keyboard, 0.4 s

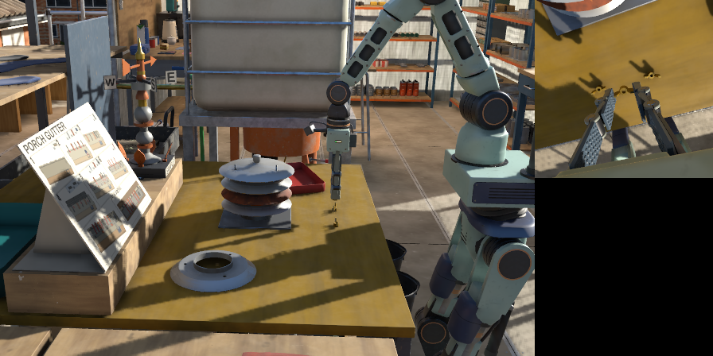R 198 579 1667, 0 100 0, 7 0 100, 33. Base. Camera 1548, 0 31 95, 100 -1 0

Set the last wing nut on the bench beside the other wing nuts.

> d4 f31 w1 e1 x11
